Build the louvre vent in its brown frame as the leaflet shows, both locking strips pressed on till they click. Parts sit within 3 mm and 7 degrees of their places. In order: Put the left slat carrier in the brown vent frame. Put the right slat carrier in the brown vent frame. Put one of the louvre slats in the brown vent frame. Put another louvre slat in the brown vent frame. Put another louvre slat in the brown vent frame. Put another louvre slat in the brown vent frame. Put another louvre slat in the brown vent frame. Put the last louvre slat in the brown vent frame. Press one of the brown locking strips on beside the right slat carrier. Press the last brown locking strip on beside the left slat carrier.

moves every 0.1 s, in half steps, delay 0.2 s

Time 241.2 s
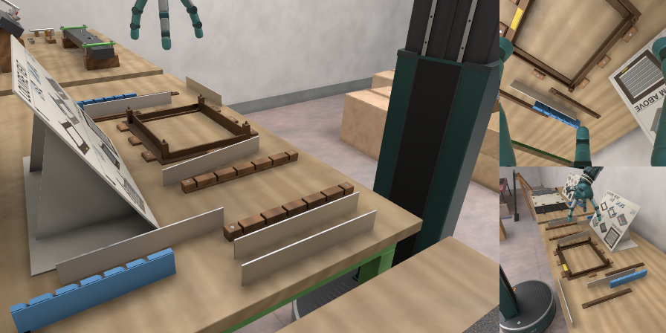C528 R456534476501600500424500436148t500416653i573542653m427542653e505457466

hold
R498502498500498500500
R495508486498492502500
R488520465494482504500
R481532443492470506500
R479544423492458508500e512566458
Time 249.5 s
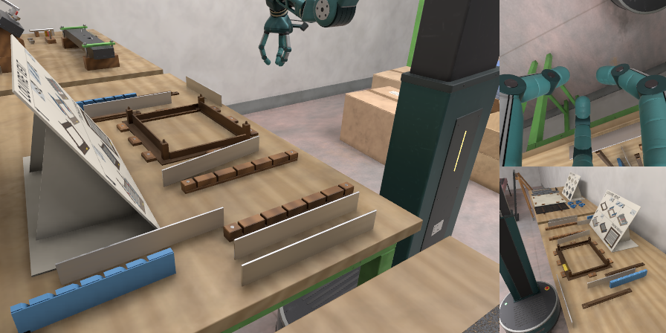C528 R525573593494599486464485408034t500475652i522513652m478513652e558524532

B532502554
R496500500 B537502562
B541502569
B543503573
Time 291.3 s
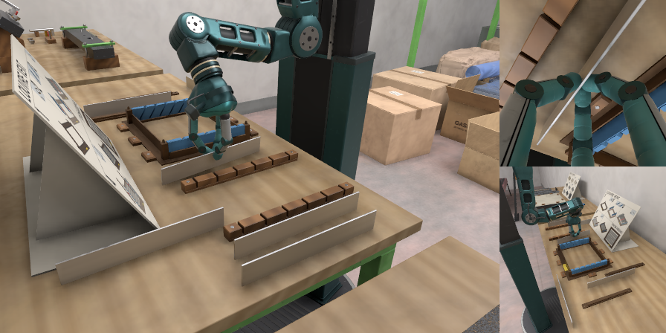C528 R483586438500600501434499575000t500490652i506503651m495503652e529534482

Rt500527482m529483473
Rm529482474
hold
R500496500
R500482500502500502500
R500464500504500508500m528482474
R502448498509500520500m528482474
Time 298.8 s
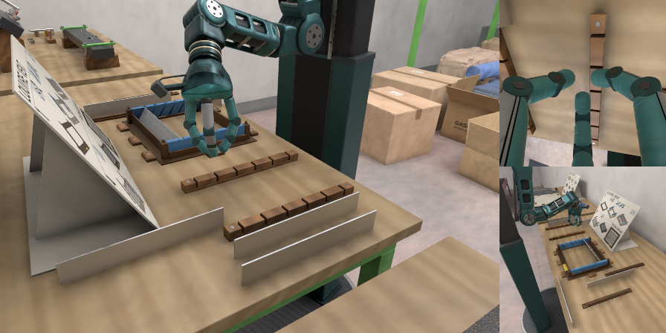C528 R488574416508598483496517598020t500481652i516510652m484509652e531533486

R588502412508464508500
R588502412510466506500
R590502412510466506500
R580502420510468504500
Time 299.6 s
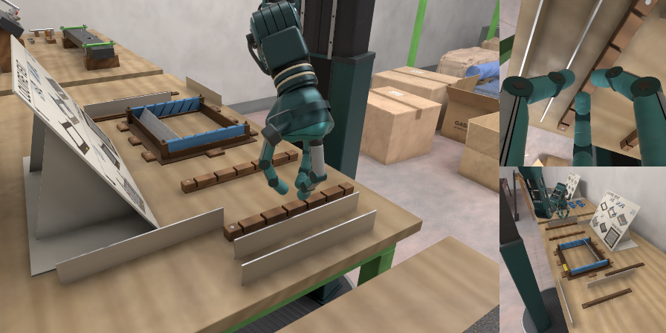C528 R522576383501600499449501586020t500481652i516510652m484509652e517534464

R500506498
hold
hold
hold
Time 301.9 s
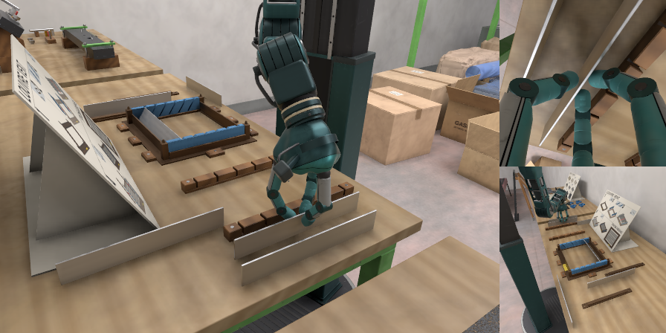C528 R524586381500600500446500584012t500486652i514508652m488507653e518533462

Rt500499500i496498501m505497500
Ri496498500m506497499
Rt500507496i494496496m509495495
Rt500519490i482490486m520489484
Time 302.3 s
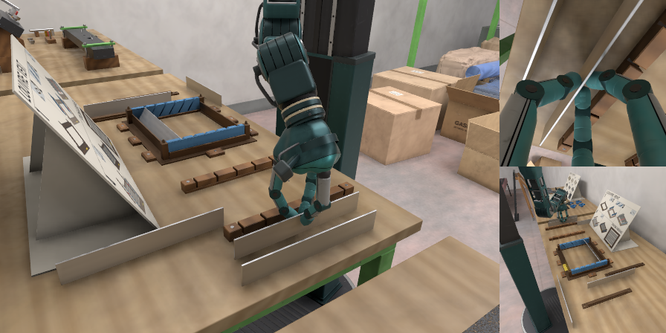C528 R524586381500600500446500584006t500489653i511506653m491505654e518533462

Rt500528483i473484476m529483473
Rt500528482i472484475m530483472
hold
Rm529483474
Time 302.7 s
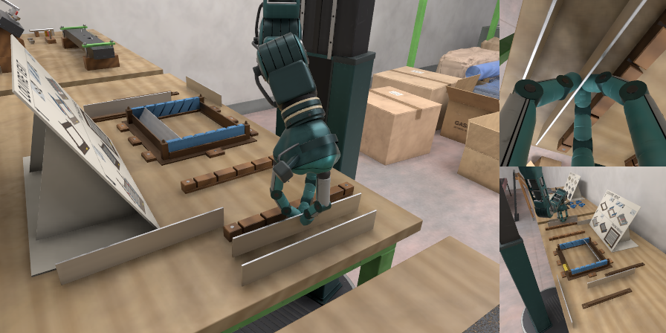C528 R524586381500600500446500584000t500489652i506504650m495503651e518533462

hold
hold
R500480500
R498458500502500498500
R496440504502502496500
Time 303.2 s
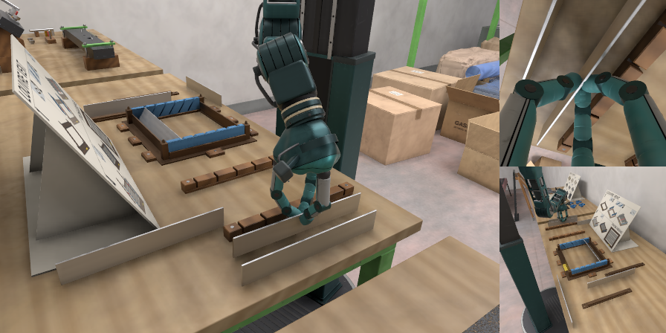C528 R524586381500600500446500584000t500490652i506503650m495503651e518533462

R489432514502506496500
R470450539498516498500
R449474562494524500500
R426494579492526500500
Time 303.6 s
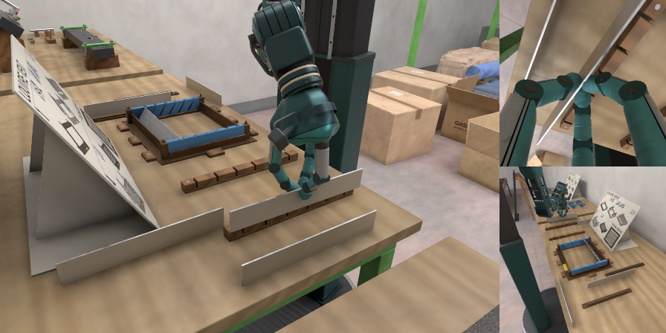C528 R522573383502600501449501586000t500490652i506503650m495503651e517533461

R412502584490526500500
R406504586490528500500
R406504586492528498500
R408502586492530498500
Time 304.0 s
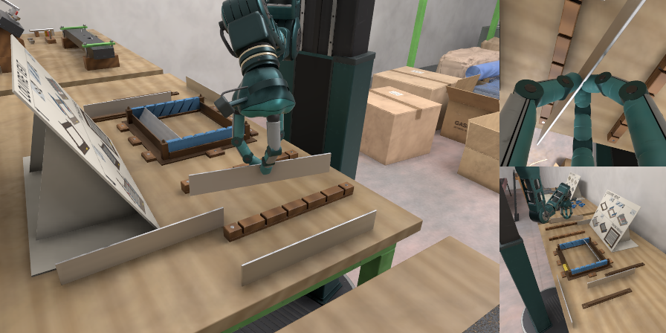C528 R508572397503600494464506593000t500490652i506503650m495503651e519534477

R410500588492530498500
R412500594492532500500
R416500596492534500500
R423502603490538500500
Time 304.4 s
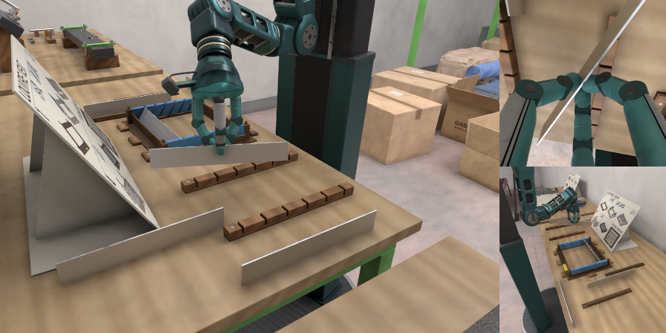C528 R489572414504599487485514598000t500490652i506503650m495503651e528533486

R433504607488542503500
R451506610486548505500t500528482m529483473
R467508611486550507500
R481508607484550509500
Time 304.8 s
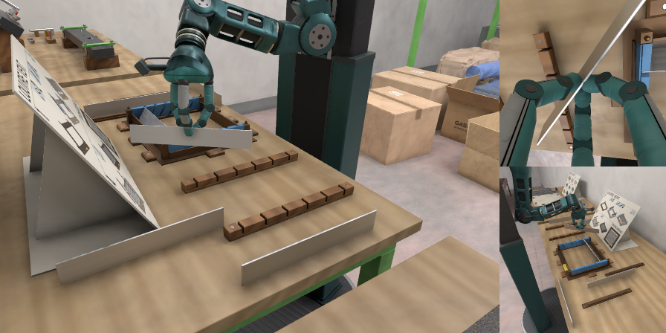C528 R471572438498597476516524596000t500490652i506503650m495503651e538532481

R489506602483548511500
R494506598483548511500
R494504598483550511500
R497504600484552509500
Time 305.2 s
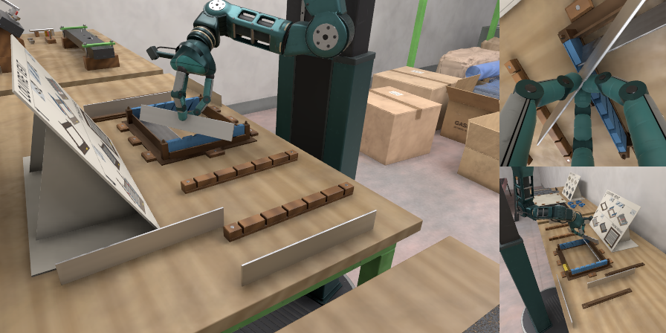C528 R466573460481592466546539580000t500490652i506503650m495503651e545530466

R493502600485550511500
R486504591487546513500
R479514563493534514500
R477524529498518510500
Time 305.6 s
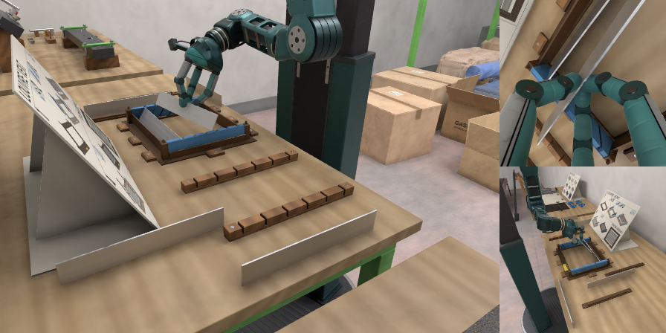C528 R464573480461585466567552553000t500490652i506503650m495503651e534530453

R484520505
R492510500502502502500
hold
hold
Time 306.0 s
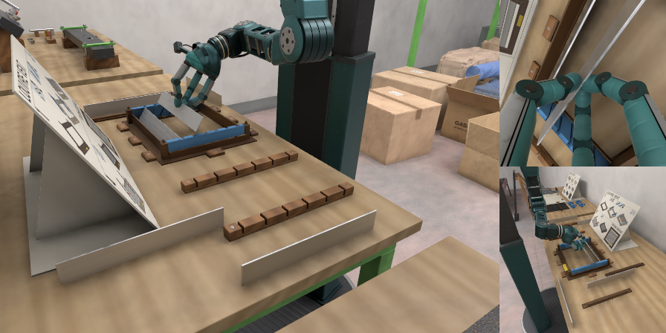C528 R460576486452582468569557544000t500490652i506503650m495503651e530531454

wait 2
R500502500500498502500
R500504500498494506500
R496508498
R492512496
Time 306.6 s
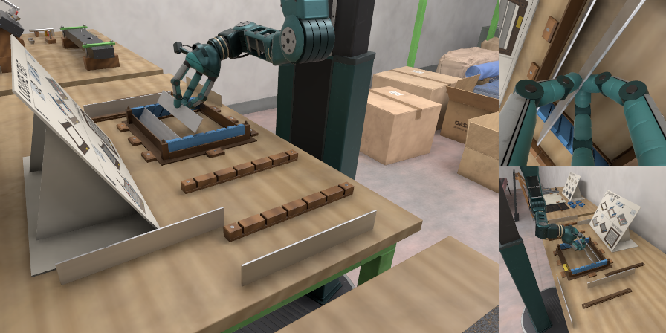C528 R460577486451582469569558544000t500490652i506503650m495503651e531531454

R492516496t500527482m530483472
R490516494
R486522491
R482528489
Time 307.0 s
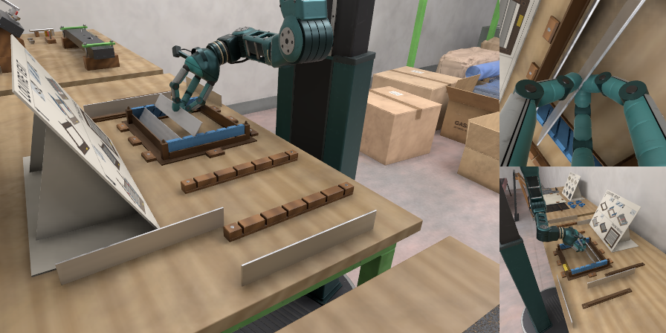C528 R458579485450580467566560545000t500490652i506503650m495503651e530531455

R482528489
R486524491
R492514496
hold
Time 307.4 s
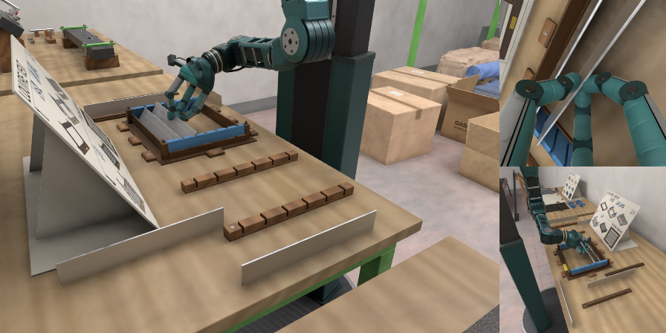C528 R455585483451580467567559545000t500490652i506503650m495503651e532531458

Rm529483473
Ri474485477
Rt500521488i479488484m523487481
Rt500507497i492496496m509495495
Rt500499500i501500500m499500500
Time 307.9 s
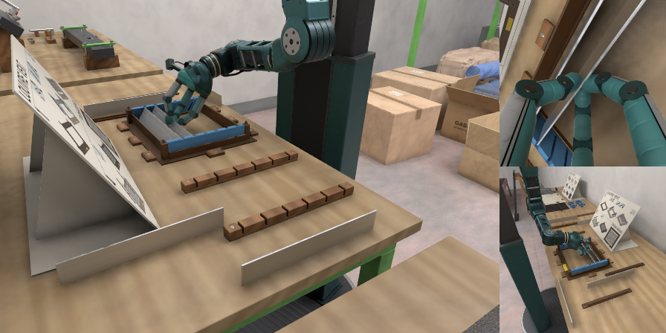C528 R454586482450580467567560545000t500490652i506503650m495503651e532531458

Rt500499500
Rt500499499i501501499m499501499
Rt500499499i502501499m498501499
Rt500497499m497502499
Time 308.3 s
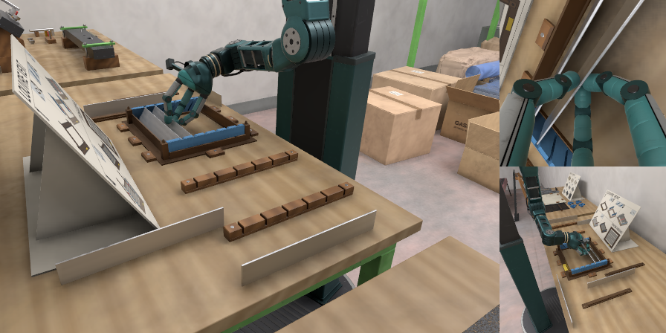C528 R454586482450580467567560545003t500487653i508504651m493504652e532531458

hold
Rm498501500
Rt500500501
R502498500t500501500
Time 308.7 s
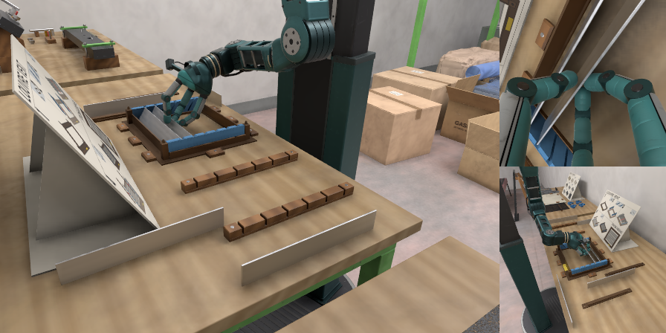C528 R454586482450580467567560545008t500484652i509505650m491505651e532531458

R508486504
R514470509500500498500t500498500i503502501m496502501
R512452505502498494500t500497500i505503502m494503501
R508444492502494490500t500497500i506503502
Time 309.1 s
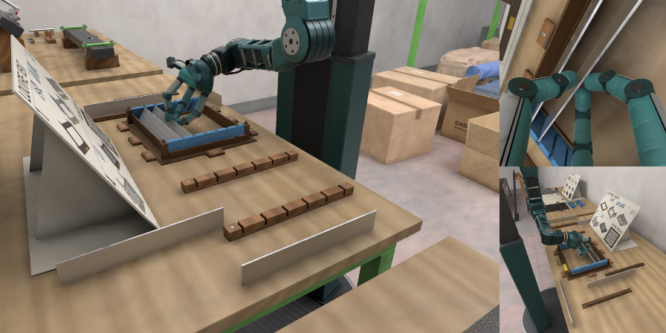C528 R455584483450580467567560545008t500485652i509505650m490506651e532531458

R510456460505482486500t500498500
R517476429509468484500
R526490403513458481500i502501501
R531496389515452477500
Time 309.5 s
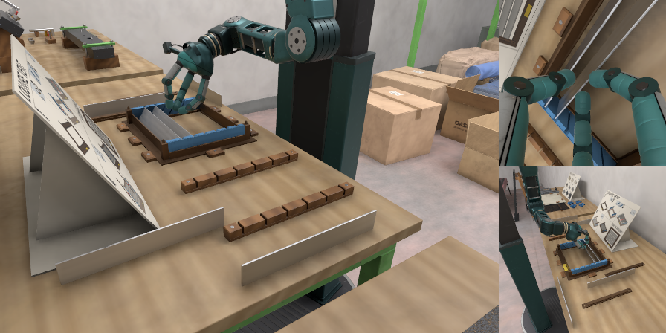C528 R458575478460585466567552553019t500482652i515509652m485509652e534531457

R531496385513450475500
R533496387511450474500
R535496387509452478500
R539498386509452480500
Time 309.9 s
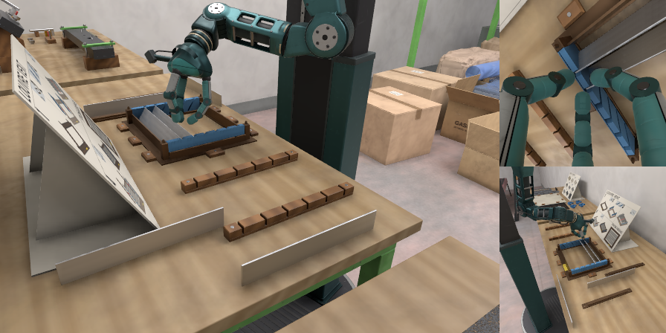C528 R466574455488594467551535579020t500481652i516509652m484509652e544530466

R547498386507454484500
R555498388507458488500
R565500393504460494500
R571500397504462500500
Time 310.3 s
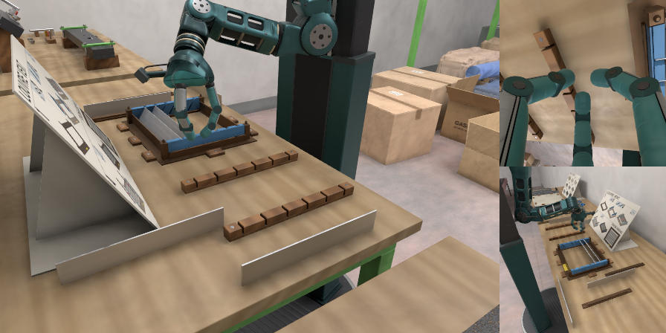C528 R476574432510596474525523594020t500481652i516509652m484509652e538532481

R575500399504466504500
R579500401506466504500
R579500401506466504500
R579500401508468504500
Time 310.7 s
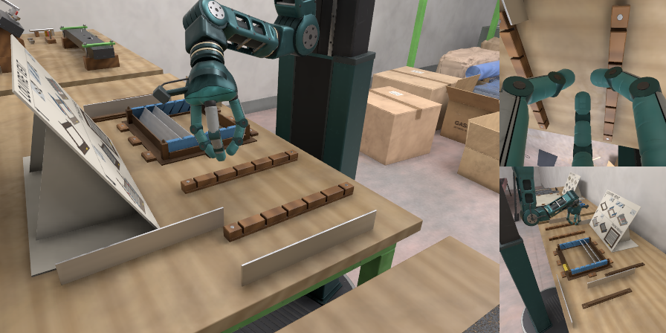C528 R489574414515597482502518598020t500481652i516509652m484509652e528533486

R577502399508468504500
R577502399510466504500
R577500399510466502500
R575500401510468498500
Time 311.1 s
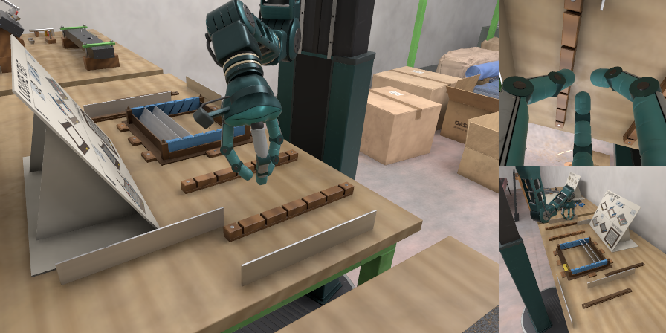C528 R508574391514599493475510596020t500481652i516509652m484509652e518534475

R564504409510470498500
R554508420510472498500
R532520447506482498500
R515528473502492500500
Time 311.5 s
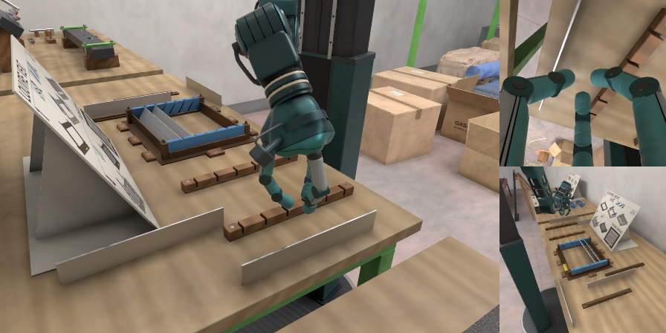C528 R523575372513599505453502589020t500481652i516509652m484509652e515531452

R502524492
hold
hold
hold
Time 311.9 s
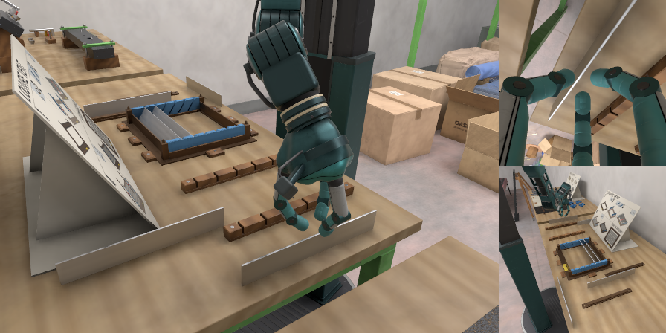C528 R527579367512599508448499586020t500481652i516509652m484509652e516528443

R500514500500498500500
R500528500
R500532502
R500530502500500498500
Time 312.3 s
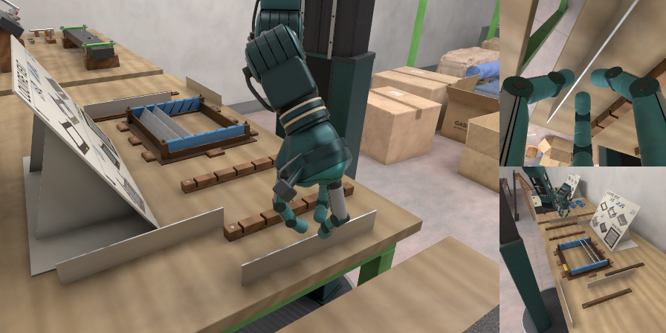C528 R527581367512599508448500585020t500481652i516509652m484509652e516528443

R500520502
hold
hold
Rt500503500i498499500m501499501
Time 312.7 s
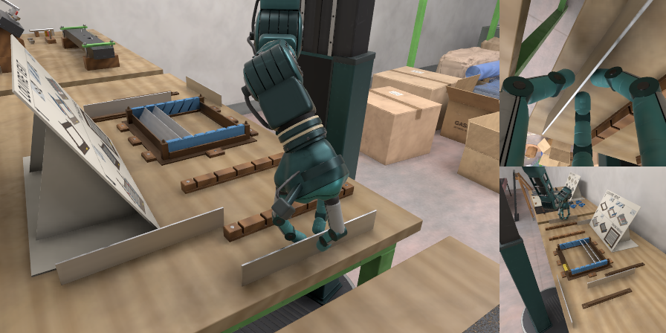C528 R527586367513599508447500585020t500481652i516509652m484509652e516528443

Rt500505500i496498500m503498501
Rt500505500m504498500
Rt500505500i496497500m505497500
Rt500505500i495497500m505497500
Rt500505500m505497500
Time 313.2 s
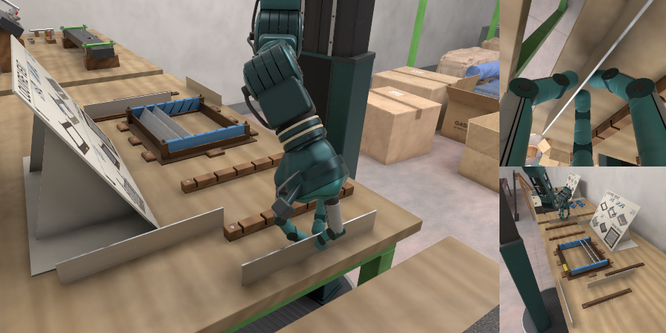C528 R527586367513599508448500585012t500486652i513508653m487507653e516528443

Rt500501500i495497500m505497500
Ri499500499m506497499
Rt500507497i493496496m508496496
Rt500518490i482489487m518489486
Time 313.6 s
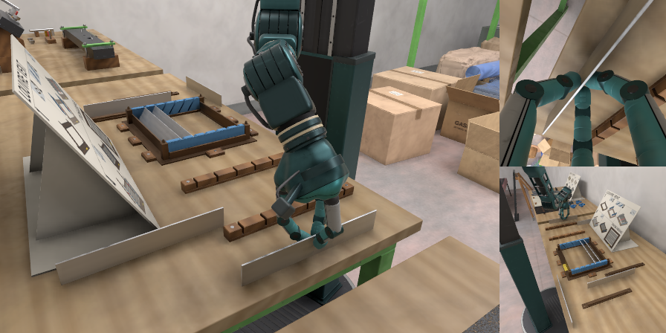C528 R527586367513599508448500585005t500488653i509505653m491505654e516528443

Rt500527483i472484477m528484475
Rt500529481i471483475m529483473
Ri471483474m528483474
Rt500528481m528483475
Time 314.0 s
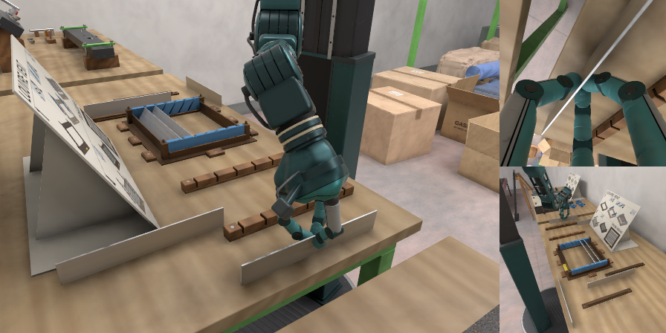C528 R527586367513599508448500585000t500490653i506503651m495503651e516528443

Rm529483473
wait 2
R500484500502500502500
R500468498508500506500
R502456496521500513500
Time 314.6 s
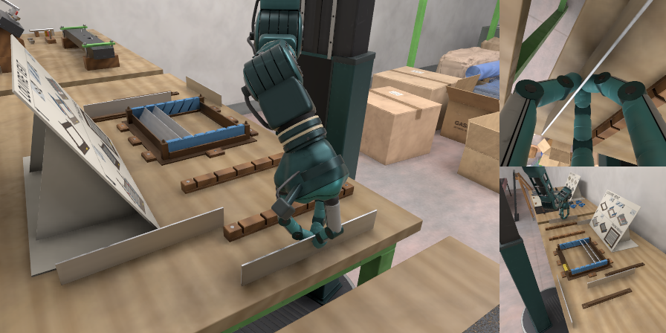C528 R527586367513599508448500585000t500490652i506503651m495503651e516528443

R502450496533500518500
R498448496531500513500
R496452500524500505500
R491472514516496505500
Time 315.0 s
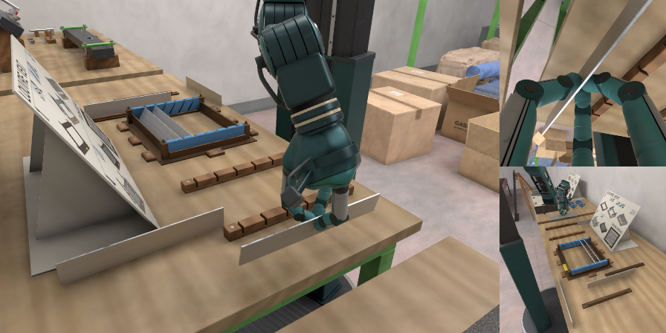C528 R527577367504597524448481584000t500490652i506503650m495503651e517524435

R481490529514488511500t500527482
R464504550519478519500
R447508562525468525500
R431510563531458529500
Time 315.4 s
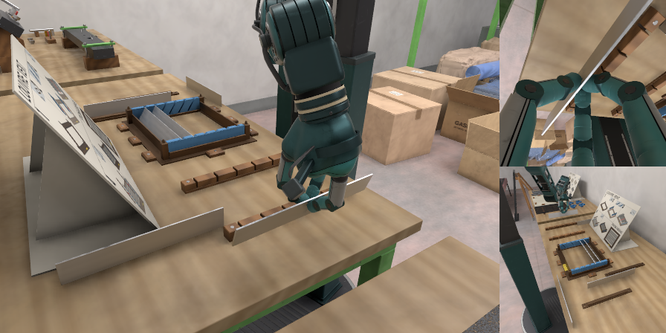C528 R523572371496593536446468577000t500490652i506503650m495503651e518521430

R421510560531452533500
R415510560528450535500
R413510564524450535500
R411510570519450533500
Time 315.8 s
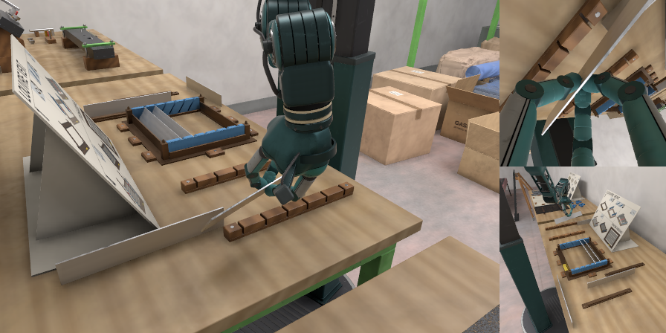C528 R507574385463580547436441550000t500490652i506503650m495503651e518522431

R406508576515450529500
R406506580509456520500
R408504586505464512500
R414502592502468504500
